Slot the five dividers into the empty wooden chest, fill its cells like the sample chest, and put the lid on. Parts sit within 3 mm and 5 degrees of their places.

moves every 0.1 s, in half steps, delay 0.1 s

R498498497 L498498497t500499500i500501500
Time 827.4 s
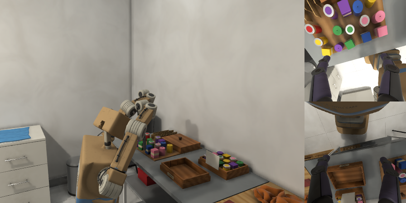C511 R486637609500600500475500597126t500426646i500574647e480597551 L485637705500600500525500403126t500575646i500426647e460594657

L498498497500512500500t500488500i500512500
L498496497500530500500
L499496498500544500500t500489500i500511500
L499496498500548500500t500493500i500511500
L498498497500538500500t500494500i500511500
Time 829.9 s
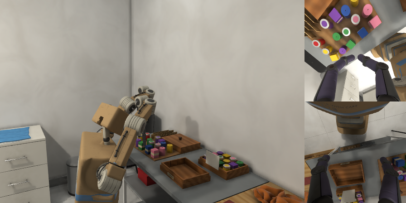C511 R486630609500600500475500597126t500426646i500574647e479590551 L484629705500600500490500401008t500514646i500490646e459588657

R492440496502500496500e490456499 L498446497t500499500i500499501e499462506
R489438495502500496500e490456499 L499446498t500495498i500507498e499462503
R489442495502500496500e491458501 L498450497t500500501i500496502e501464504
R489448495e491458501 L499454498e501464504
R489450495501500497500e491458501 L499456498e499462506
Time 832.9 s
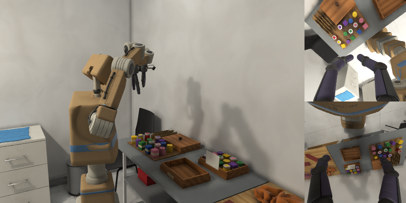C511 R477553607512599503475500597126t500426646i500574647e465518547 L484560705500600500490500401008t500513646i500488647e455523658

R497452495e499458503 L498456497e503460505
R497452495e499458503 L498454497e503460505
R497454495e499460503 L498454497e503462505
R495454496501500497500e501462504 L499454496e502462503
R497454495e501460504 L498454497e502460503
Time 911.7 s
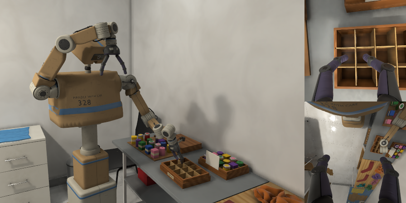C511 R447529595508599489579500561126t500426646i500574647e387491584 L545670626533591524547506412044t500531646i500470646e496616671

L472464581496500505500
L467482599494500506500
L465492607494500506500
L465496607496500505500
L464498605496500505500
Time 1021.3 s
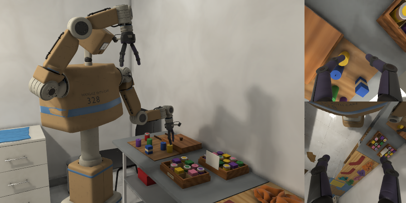C511 R474514559512599493549500587126t500426646i500574647e422476525 L537662688515599494470499405052t500535646i500466647e478606643

L485524558504500502500
L492526527504500502500
L494520509
L496508501
hold
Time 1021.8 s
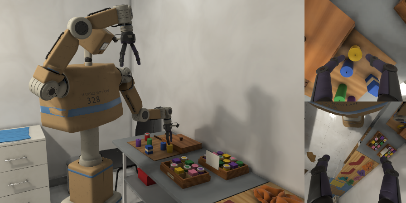C511 R474514559512599493549500587126t500426646i500574647e421476525 L535668699513599496470500405052t500535646i500466647e481603651

hold
hold
L497512499
L496524501
L496526501
L497520499
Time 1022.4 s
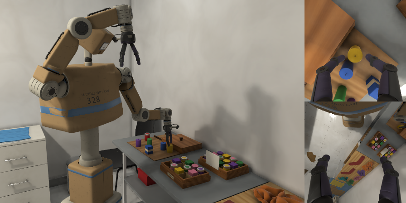C511 R474514559512599493549500587126t500426646i500574647e422476525 L534672699513599496470500405052t500535646i500466647e481603652

L497510499
L496502498
hold
hold
Lt500495500i500505500
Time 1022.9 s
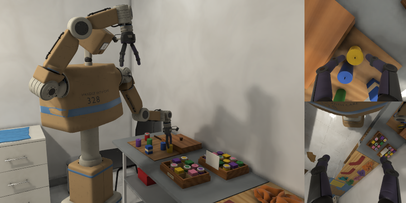C511 R474514559512599493549500587126t500426646i500574647e422476525 L534675699513599496470500405052t500535646i500466647e481603652

hold
Lt500495500i500505500
Lt500495500i500505500
Lt500495500i500505500
Lt500499500i500501500
Lt500492498i500513497
Lt500484494i500525491
L497492499t500477492i500533487
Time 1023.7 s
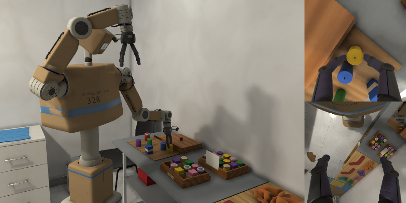C511 R474514559512599493549500587126t500426646i500574647e422476525 L534675699513599496470500405039t500528646i500472647e481603652

L497472499t500478492
L497446499t500478492i500533487
L497418499
L499404496
L502414474
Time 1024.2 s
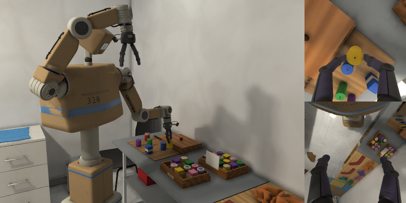C511 R474514559512599493549500587126t500426646i500574647e422476525 L534663699514599496470501405037t500527646i500473646e480604651

L508436447
L511462419
L516478401
L517490391
L518494390
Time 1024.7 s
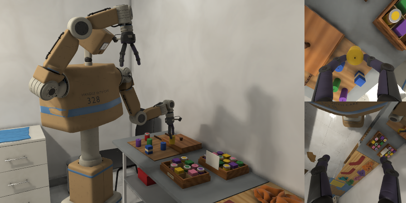C511 R474514559512599493549500587126t500426646i500574647e422476525 L538651681513599497470501405037t500527646i500473646e477606644

L518498392
L518498392
L518496390
L517496391e497502473
L517496391
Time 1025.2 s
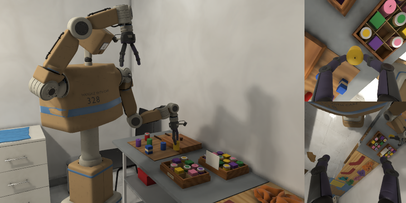C511 R474514559512599493549500587126t500426646i500574647e422476525 L543651652513599497470501405037t500527646i500473646e472608637

L518496392
L518502390
L517506398
L512514420
L508520447
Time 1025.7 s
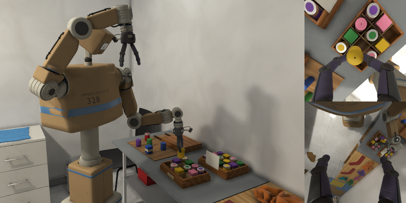C511 R474514559512599493549500587126t500426646i500574647e422476525 L548653625513599497470501405037t500527646i500473646e473608633

L502522474
L499514491
L497508499
L497502499
hold
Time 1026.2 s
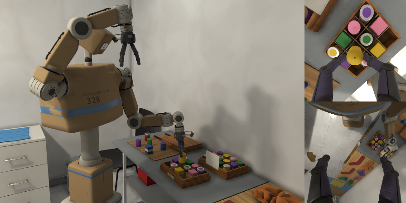C511 R474514559512599493549500587126t500426646i500574647e422476525 L549658620513599496470500405037t500527646i500473646e474608631

hold
hold
L496508501
L494524499
L494542499
L496554501
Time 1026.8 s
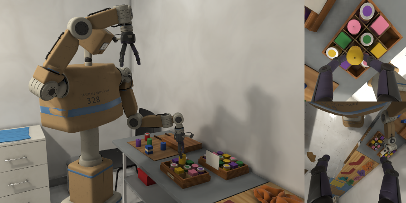C511 R474514559512599493549500587126t500426646i500574647e422476525 L548660620513599496470500405037t500527646i500473646e473608630

L496556501
L497548499501500497500
L496532498
L496514498
L497504499
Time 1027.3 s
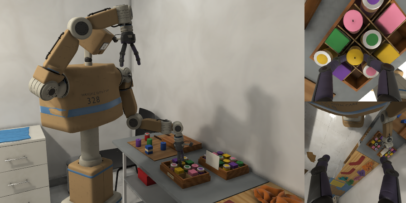C511 R474514559512599493549500587126t500426646i500574647e422476525 L548674620514599496470501405037t500527646i500473646e473608629

hold
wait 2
Lt500489497i500517495
Lt500499500i500501500
Lt500502500i500498500
Lt500504500i500496500
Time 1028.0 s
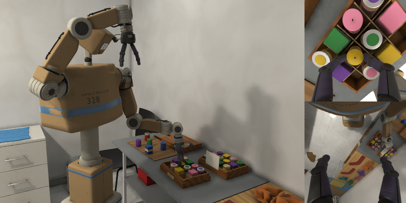C511 R474514559512599493549500587126t500426646i500574647e422476525 L548675620514599496470501405039t500528646i500472647e473608629

Lt500506500i500494500
Lt500506500i500494500
Lt500507500i500497500
Lt500507500i500497500
L496492498t500507501
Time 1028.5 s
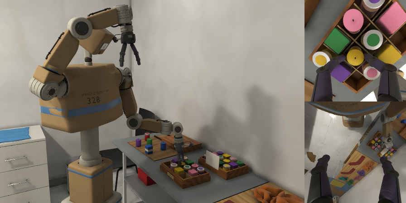C511 R474514559512599493549500587126t500426646i500574647e422476525 L548675620514599496470501405048t500532645i500467646e473608629

L494482499t500507501
L494470499i500499500
L496460498t500499500
L491454511t500496500i500501500
L474452534
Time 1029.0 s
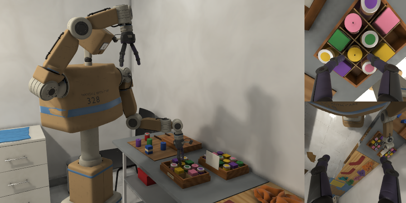C511 R474514559512599493549500587126t500426646i500574647e422476525 L548668620514599496470501405056t500538646i500465646e472608629

L456458560
L440474580
L432488590
L431494591
L430496594501500502500
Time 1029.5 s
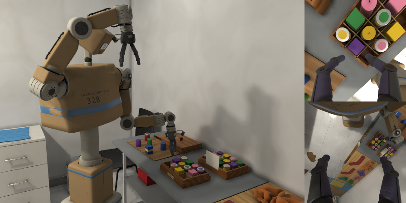C511 R474514559512599493549500587126t500426646i500574647e422476525 L535662638514599496470500405052t500535646i500466646e461610631

L432498593
L433498595
L431498596
L431498596
L430498594
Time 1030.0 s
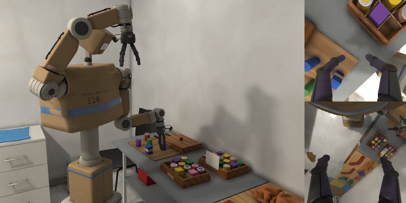C511 R474514559512599493549500587126t500426646i500574647e422476525 L518662663514599495470500405052t500535646i500466646e455610626

L430498594
L430498594
L433498595
L431498596
L433498595
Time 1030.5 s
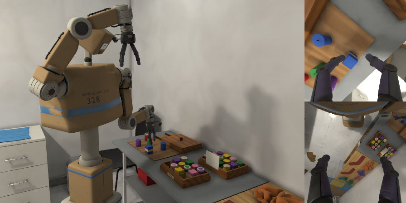C511 R474514559512599493549500587126t500426646i500574647e422476525 L500662687514599496470500405052t500535646i500466646e461610628

L434498592
L432496593
L432496593
L432500593
L434504592
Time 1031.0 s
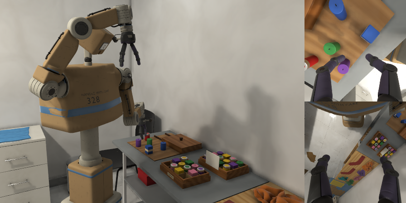C511 R474514559512599493549500587126t500426646i500574647e422476525 L483662712514599496470500405052t500535646i500466646e466609645

L443512576
L460524553501500502500
L477528527
L489520509
L496510501
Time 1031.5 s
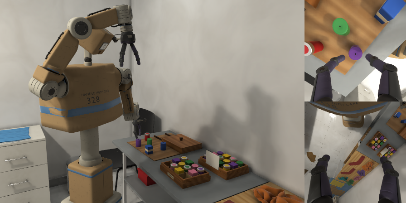C511 R474514559512599493549500587126t500426646i500574647e422476525 L473667727514599495470500405052t500535646i500466646e463605661

hold
L499500498
hold
hold
hold
L498510497
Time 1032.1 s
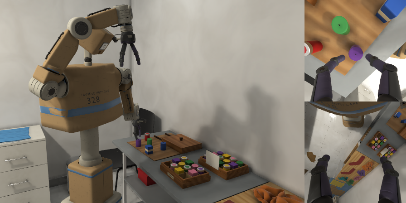C511 R474514559512599493549500587126t500426646i500574647e422476525 L473669727513599496470500405052t500535646i500466646e463605662

L499524496
L499526496
L499522498
L499512498
hold
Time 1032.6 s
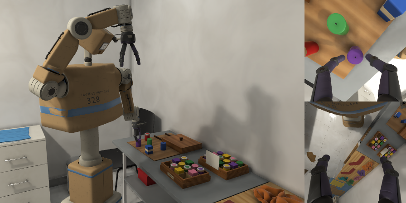C511 R474514559512599493549500587126t500426646i500574647e422476525 L473674726513599496470500405052t500535646i500466646e463605662

hold
hold
Lt500495500i500505500
hold
Lt500495500i500505500
Lt500495500i500505500
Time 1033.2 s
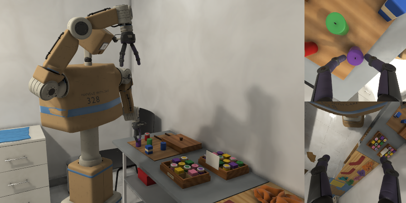C511 R474514559512599493549500587126t500426646i500574647e422476525 L473675726513599496470500405044t500530646i500470647e463605662

Lt500495500i500505500
Lt500499500i500501500
Lt500492498i500512497
Lt500484495i500524492
Lt500477492i500533487
hold
L497482499t500477492i500532487
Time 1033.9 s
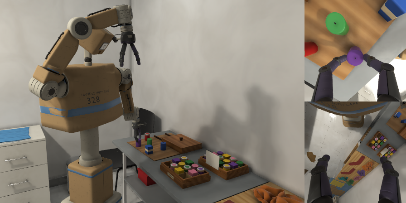C511 R474514559512599493549500587126t500426646i500574647e422476525 L473675726513599496470500405037t500527646i500473646e463605662

L497460499
L497432499
L497408499i500533487
L512406490
L535426472
